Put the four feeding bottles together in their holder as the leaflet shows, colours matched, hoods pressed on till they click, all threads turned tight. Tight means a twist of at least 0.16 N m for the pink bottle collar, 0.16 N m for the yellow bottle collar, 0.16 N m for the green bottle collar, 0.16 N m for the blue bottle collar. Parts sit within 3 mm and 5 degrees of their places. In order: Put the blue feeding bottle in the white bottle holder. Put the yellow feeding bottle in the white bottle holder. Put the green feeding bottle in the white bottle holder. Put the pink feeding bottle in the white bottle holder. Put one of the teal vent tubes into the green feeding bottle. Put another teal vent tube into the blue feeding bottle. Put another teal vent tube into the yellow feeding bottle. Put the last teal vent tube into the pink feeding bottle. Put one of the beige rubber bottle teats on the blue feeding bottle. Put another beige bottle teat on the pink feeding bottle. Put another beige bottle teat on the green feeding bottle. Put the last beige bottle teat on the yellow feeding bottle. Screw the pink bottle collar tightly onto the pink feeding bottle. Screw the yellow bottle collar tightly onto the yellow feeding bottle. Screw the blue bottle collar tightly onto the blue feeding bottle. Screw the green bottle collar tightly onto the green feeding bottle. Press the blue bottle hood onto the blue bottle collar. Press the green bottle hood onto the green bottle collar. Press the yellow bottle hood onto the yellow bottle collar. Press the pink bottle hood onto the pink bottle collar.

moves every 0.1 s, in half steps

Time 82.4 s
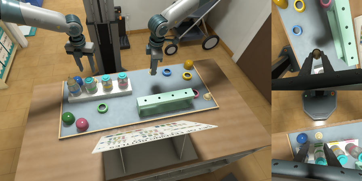C553 R432661399500600500600500492054e360550379 L517656395500600499508499400030e584552439

R518596534 L353442479e414482395
R507560513 L354442477e403480396
L355446479e399480402
L363452480
L383462484500502500500
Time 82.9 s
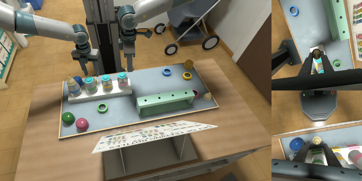C553 R434672402500600500600500492054e366560379 L487645390500600500508500400030e564548418

L419484490
L454508495
L484516500
L496510502
hold
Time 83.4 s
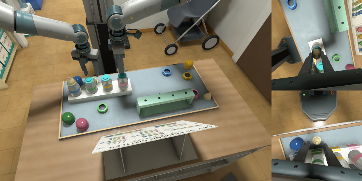C553 R434672402500600500600500492054e366560379 L479645389500600500507500400030e556549412

L500500502
hold
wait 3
R500500502 L502500502
hold
hold
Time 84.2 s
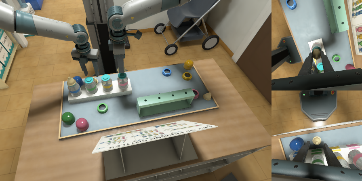C553 R434672402500600500600500492054e366560379 L480646389500600500507500400030e556549412

hold
R500532502 L500526502
R502566500 L500550502
R502584500 L500560502
R500574498 L498546500
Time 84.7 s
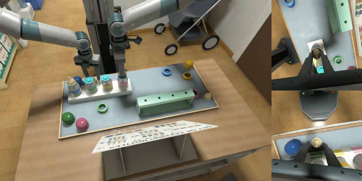C553 R434682402500600501600500492054e367567379 L480653389500600500507500400030e555554411

R500546502 L498524502
R498522504
hold
R500500502498500500475 L500502502500500500520
L500502502
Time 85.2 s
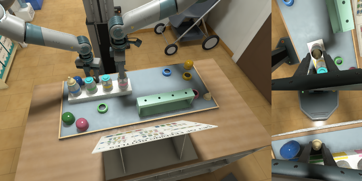C553 R434686402500600500600500492035e368571380 L480655389500600500507500400050e555556411

hold
R500498502
hold
hold
R500470502 L500466502
R500438502 L502436502e510456503
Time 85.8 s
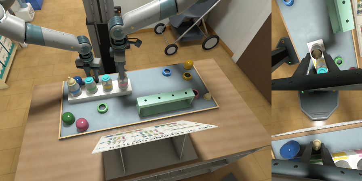C553 R434686402500600500600500492031e368571380 L480655389500600500507500400050e555555411

R500396500 L518410498500498500500e525438513
R498372500 L542408499
R499358490 L585426494500496500500
R503356474 L622448492500496500500
R506368446502502500500 L646478489500494500500e596482588
